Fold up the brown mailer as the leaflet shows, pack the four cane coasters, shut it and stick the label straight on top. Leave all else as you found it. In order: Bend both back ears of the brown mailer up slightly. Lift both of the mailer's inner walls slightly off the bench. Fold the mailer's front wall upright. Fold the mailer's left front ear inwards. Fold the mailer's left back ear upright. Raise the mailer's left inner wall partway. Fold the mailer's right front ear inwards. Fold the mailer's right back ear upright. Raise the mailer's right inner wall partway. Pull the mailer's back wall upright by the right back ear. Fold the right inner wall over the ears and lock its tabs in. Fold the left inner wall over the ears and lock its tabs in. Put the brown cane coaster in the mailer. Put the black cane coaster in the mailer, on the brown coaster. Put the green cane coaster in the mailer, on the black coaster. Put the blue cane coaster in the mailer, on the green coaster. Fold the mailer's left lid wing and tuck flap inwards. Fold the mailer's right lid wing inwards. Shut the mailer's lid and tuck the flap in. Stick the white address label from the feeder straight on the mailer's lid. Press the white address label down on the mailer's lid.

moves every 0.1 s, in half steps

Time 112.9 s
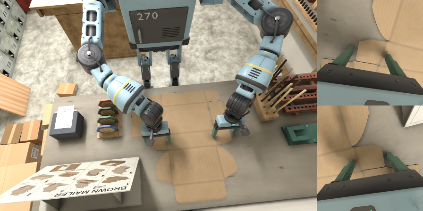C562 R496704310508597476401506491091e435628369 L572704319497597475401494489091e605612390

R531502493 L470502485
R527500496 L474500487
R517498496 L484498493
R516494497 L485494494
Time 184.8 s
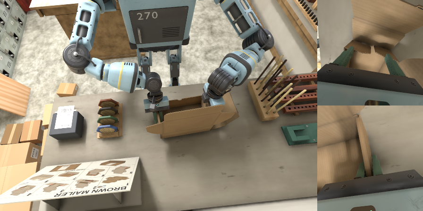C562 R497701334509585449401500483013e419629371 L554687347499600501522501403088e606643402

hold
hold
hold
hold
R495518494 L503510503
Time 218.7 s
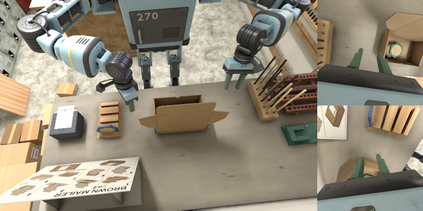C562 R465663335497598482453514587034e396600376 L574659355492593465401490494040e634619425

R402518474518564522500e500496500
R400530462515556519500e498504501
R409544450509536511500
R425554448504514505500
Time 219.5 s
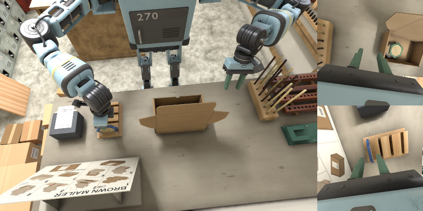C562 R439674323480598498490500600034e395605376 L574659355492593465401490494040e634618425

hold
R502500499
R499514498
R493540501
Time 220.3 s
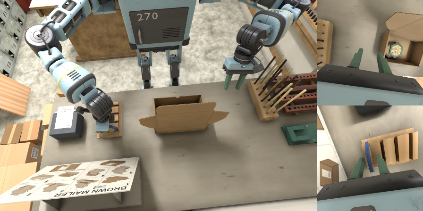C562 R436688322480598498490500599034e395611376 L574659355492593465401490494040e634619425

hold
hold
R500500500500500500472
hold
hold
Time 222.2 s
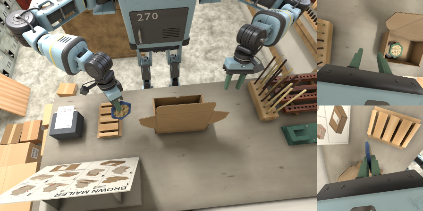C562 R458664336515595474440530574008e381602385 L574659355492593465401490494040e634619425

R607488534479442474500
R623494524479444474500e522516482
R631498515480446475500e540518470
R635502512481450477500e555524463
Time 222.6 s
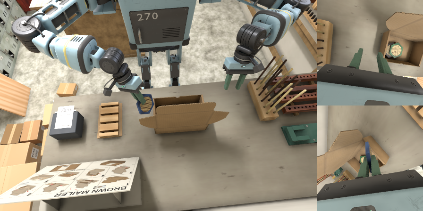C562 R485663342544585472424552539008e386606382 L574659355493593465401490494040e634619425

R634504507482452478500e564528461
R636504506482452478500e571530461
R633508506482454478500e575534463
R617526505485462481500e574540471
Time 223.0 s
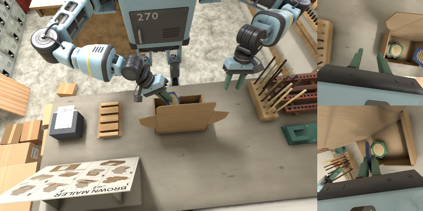C562 R513664344565574480426567505008e401612374 L574659355493593465401490494040e634619425

R598546503489470486500
R563568498494482492500
R533586496
R512578496
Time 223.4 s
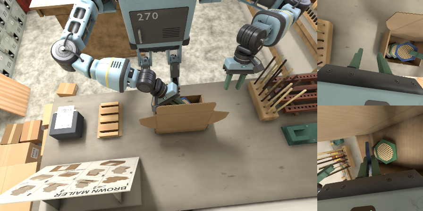C562 R525679344570570486429570494008e413623371 L574659355493593465401490494040e634619425

R503558497500502500540
R502532499500500500540
R500512500500500500540
R500500500500500500540
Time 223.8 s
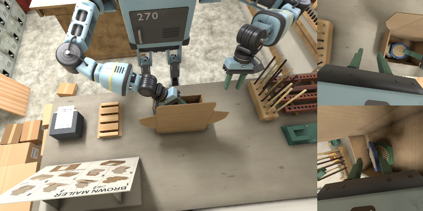C562 R526685344570569485429570494048e414627372 L574659355492593465401490494040e634618425

R499500498500502500540
R499500498500500500540
R500500500500500500540
R500500500500500500540
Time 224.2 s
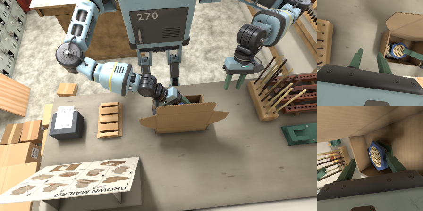C562 R526685344570569485429570494090e414627372 L574659355492593465401490494040e634618425

R500500500500500500528
R500500500
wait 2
R497500500
R487502500
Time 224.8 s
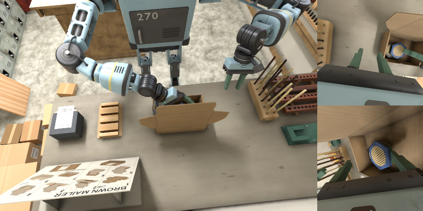C562 R525685344570569485429570494110e414627372 L574659355492593465401490494040e634618425

R476496499500500500460
R470460498
R469418500501500504460e466442496
R458398508500500516460e466418496
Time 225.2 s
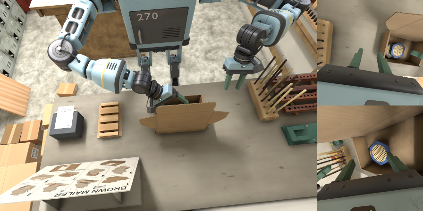C562 R519676344570570485429570494082e408621372 L574659355492593465401490494040e634619425

R444398517500504526500e469408500
R440396512506516533500e484400500
R446396503512530537500e506396498
R460400491516542536500
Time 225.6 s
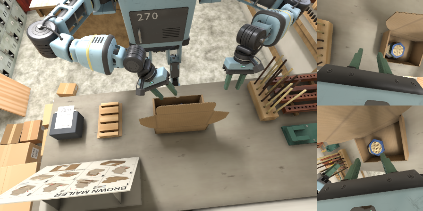C562 R507654345550584481415552506056e404601372 L574659355493593465401490494040e634619425

R469408484519552533500
R475412479521556532484
R480416478521558529500 L496504498500500500504
R488426476522558524500 L476530489505500496500
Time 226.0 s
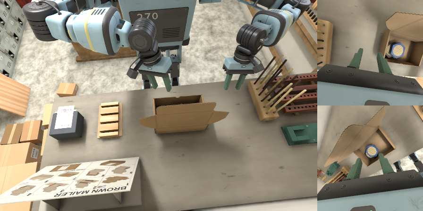C562 R502635341521596480416528546041e415583372 L573659355493593465401490494040e634619425

R496438473522560518500 L452558479508500494500
R510458464523562510500 L439572472509498492500
R522474457523562500500 L439572472510498490500e443534433
R536492453521560491500 L440572474510498490500
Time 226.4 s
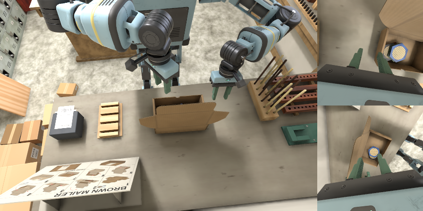C562 R504625334506599492444511582040e430578371 L562673350498596472400496493044e624626412

R544504449520560486500 L444564476508498491500
R550514447519562485500 L464542488
R547512447516558485500
R530506468508536488500
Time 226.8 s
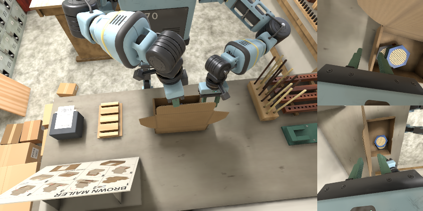C562 R514626323515599502487500599040e446583371 L555682346502597475400500492044e616631404

L501500502
hold
hold
hold
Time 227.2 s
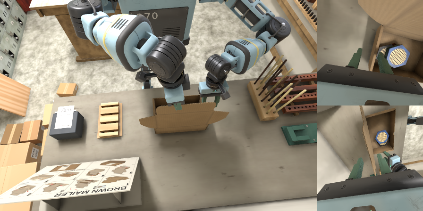C562 R515627322518598502492500600040e447584371 L554682347502597475400500492044e616631404

R502500499500500500500
hold
L502498499
hold
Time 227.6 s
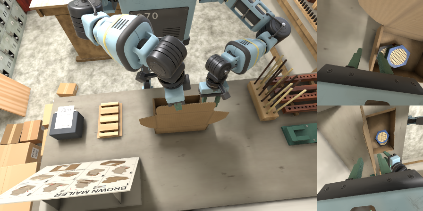C562 R515627322518598502492500600040e447584371 L555682347502597475400500492044e616631404

hold
hold
L498532501
L496564501
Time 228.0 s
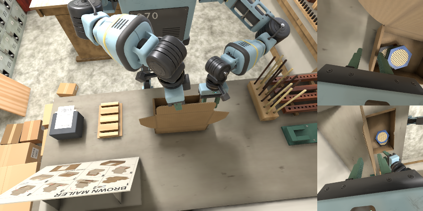C562 R515627322518598502492500600040e447584371 L554686347502597475400500492044e616632405

L497576500
L503590500
L505562496
L502546499e494512502
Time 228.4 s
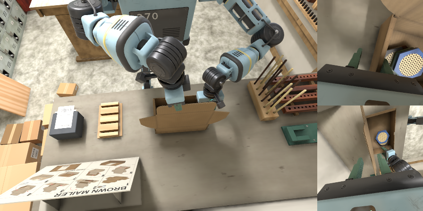C562 R515627321518598502492500600040e447584371 L555700346502597475400500492044e614639406

L493526501
L484508500
L482500499
L484494500
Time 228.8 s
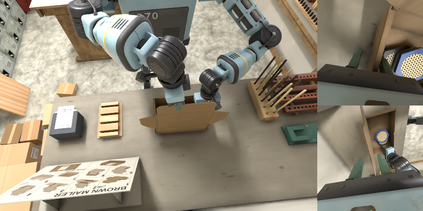C562 R515627322518598502492500600040e447584371 L552703346502597475400500492044e612640405

L494460499
L504420499
L507396499
L507396499504496502514
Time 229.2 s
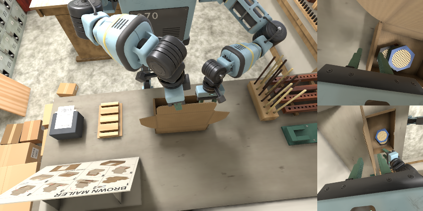C562 R515627322518598502492500600040e447584371 L552685346502597475400500492044e614635404

L514422492513478513500e508464491
L522452482523458525500e509478498
L528468477528450531500e507490502
L527468476529448533500e506494501
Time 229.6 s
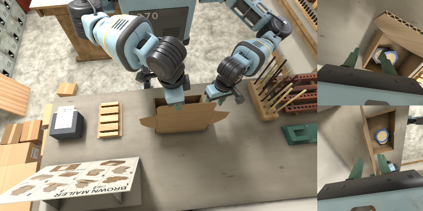C562 R515627322518598502492500600040e447584371 L557674343489599490409486461058e616629403

L525468477528446531500e504494502
L524468476528448531500
L526464474526448533500
L526468474528448531500
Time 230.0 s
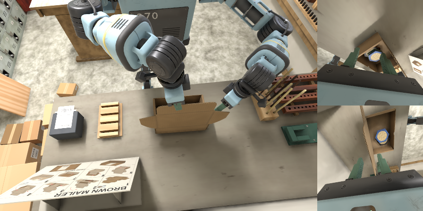C562 R515627322518598502492500600040e447584371 L562667337467594501436479426058e616628403

L526466474527448530500
L523464471525448531500
L525464470526448533500
L525464467528448531500
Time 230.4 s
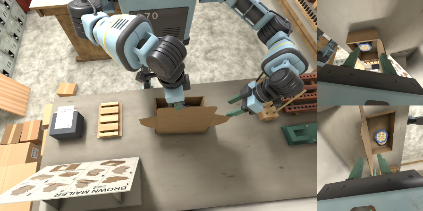C562 R515627322518598502492500600040e447584371 L568659331444583502475486404058e616628403

L522468457528448531500
L514476445524452530500
L498498430516466520500
L482518420509482511500
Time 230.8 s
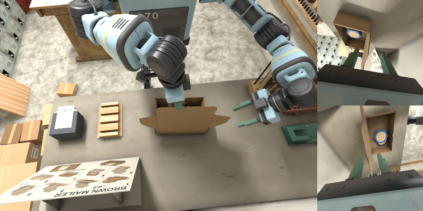C562 R515627322517598502492500600040e447584371 L570656318430571495506499400058e611627398

L479522442504494502500
hold
L499504498
L501504502
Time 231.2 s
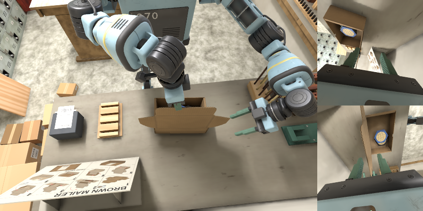C562 R515627322518598502492500600040e447584371 L568658313430571495508501400058e603625392

hold
hold
R499514498500502500500 L496500488500504500500
R498528501500504500500 L492500481500510500500
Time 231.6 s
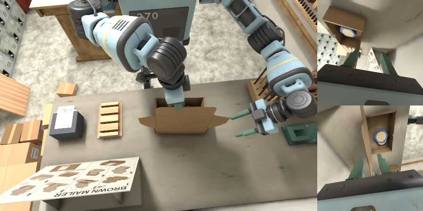C562 R515629322517598501493500600040e447584370 L568658311429571496506501400058e602625391

R497536500500506500500 L490500475500512500500
R495534497500506500500 L490500478499512498500
R494546499500508500500 L491500489499508498500
R494560499500512500460e482518494
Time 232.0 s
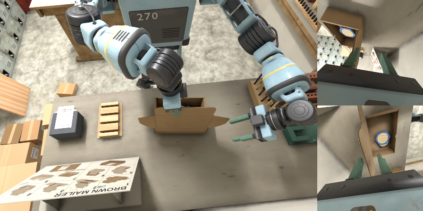C562 R514638321518598500499500600040e444588369 L566658307430571501499500400058e588616382

R497548500
hold
R500500500
hold
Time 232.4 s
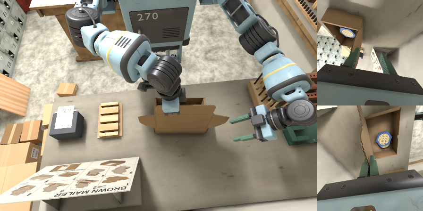C562 R514642321517598500501500600002e443589368 L566658308430571501499500400058e589617383

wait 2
R500504500
R500508500 L499502498
R500510500 L482518499
L458536503
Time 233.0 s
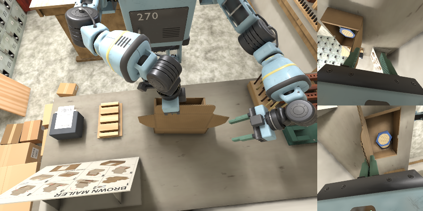C562 R513642321517598500501500600002e443589369 L564659308430571501499500400058e588618383

L469532515
L491512530e564542538
L501500540
L492498545
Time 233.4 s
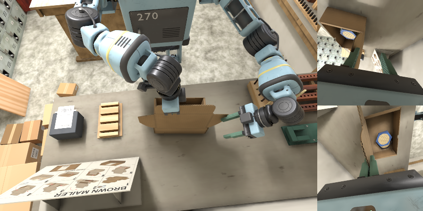C562 R513642321517598500501500600002e442589369 L560664313430571501499500400058e599627390

L480498542
L469498535
L462498526
L459498520
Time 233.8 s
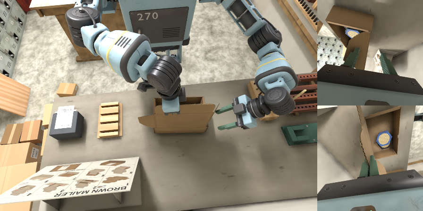C562 R514642322517598500500500600002e443590368 L555664322430572501499500400058e606632396

L460498514
L461498509
L462500497
L463500486
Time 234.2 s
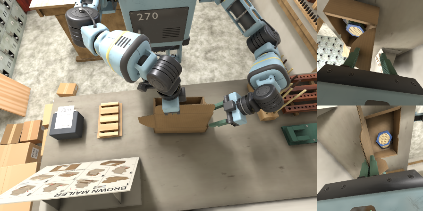C562 R513642321517598500500500600002e443590368 L547664324430571501498500400058e605634396

L472500487
L478498495498500501460
L487500500498500501460
L494500499500498500460
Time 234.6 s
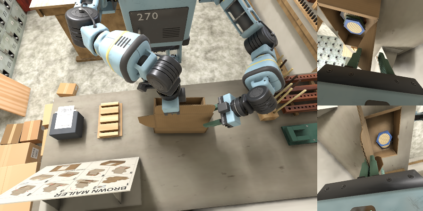C562 R513642321517598500501500600002e442590368 L542664323430571501498500400040e603635395

L500500497500498500460
hold
L502500496
hold
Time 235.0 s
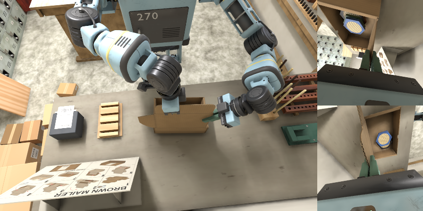C562 R513642322517598500500500600002e443590369 L542663323430571501498500400006e603634394

R500508500483502501500
R501506504460502501500
R500506510447502501500
R500508510444502501500
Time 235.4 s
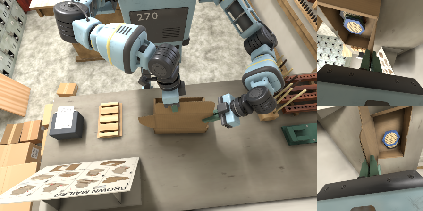C562 R514642323518596477500524597002e434584369 L542663322430571501498500400006e603634394

R500508510443502502500
R499510508443502502500
R499512506443504502500
R499512506441504504500 L500500500
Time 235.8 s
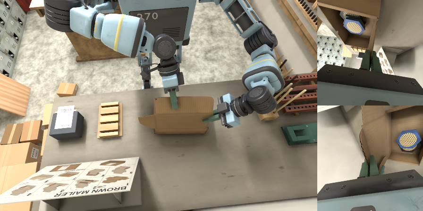C562 R514644325518578439501561579002e431577372 L542663322430571501498499400006e603634395

R499514506441504504500
R498514504444504504500
R498514501444504504500
R499514498443504502500
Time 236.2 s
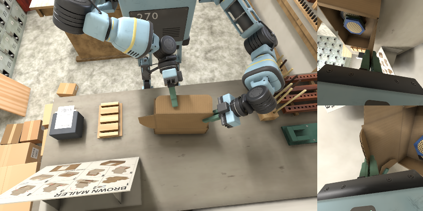C562 R514646327518545413500589546002e438579371 L542663322430571501498499400006e603634395

R499516498443506502500
R499516498443506502540e587536502
R499512498458506503540e584514512
R500506497483506501540e547502511
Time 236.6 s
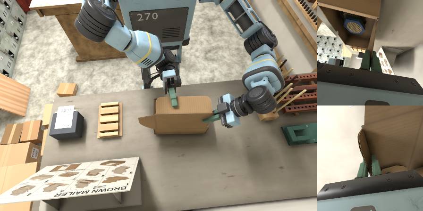C562 R514648328518509402500600509018e453586371 L542663322430571501499499400006e603635395

R500500500497504500540
R497502500500502500528
hold
hold
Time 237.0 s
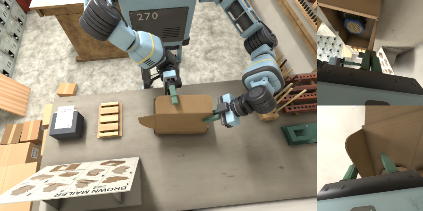C562 R514648327516507402500600507060e455586372 L542663322430571501498499400006e603634395

hold
hold
R502486524508500501500
R502460560523500500497
R487452567539498494500
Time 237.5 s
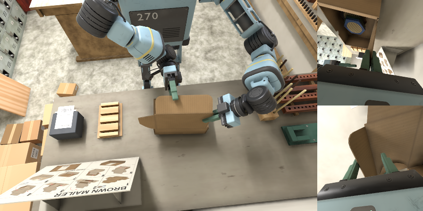C562 R514645333516515402500599515058e453581373 L542663322430571501498500400006e603634395

R463464553554496484500
R443482528562496478500
R434496510567494474500e339468520
R430504502568494473500
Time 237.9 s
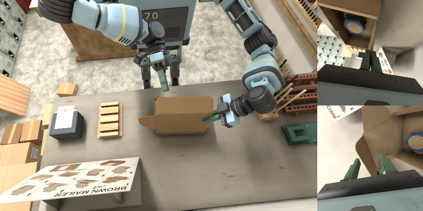C562 R503640341524552418511582556057e425571375 L542663322430571501499500400006e603634395

R429504501568494473500
R435506496561490474500
R444508488552488476500
R449512482548488477500e416540529
